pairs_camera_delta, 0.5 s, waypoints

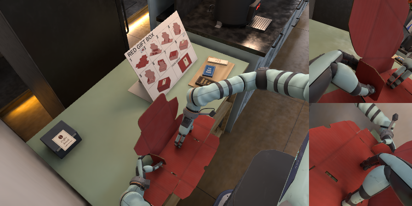R 132 154 942, 5 63 77, -61 63 -48, 80, tips 13 -7 104, 17 86 105, 4 85 105. L 5 223 869, 79 -28 55, 59 60 -54, 43, tips 13 -10 105, 17 -67 105, 4 -65 106. Base. Camera 853, -7 -62 -78

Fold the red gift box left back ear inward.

R: position x=+2 y=+5 z=+8 rotation rx=+1.0 ry=+1.1 rz=-0.8 grip=-1 thumb thumb_x=+0 thumb_y=+2 thumb_z=+1 index index_x=+0 index_y=-1 index_z=+0 middle middle_x=-2 middle_y=+3 middle_z=+2 | L: position x=+1 y=-3 z=+2 rotation rx=-0.1 ry=-1.3 rz=-1.5 grip=-23 thumb thumb_x=+0 thumb_y=-9 thumb_z=-2 index index_x=+0 index_y=+7 index_z=-1 middle middle_x=+0 middle_y=+5 middle_z=-1 | base forward=+0 left=+0 turn_left=+0.0
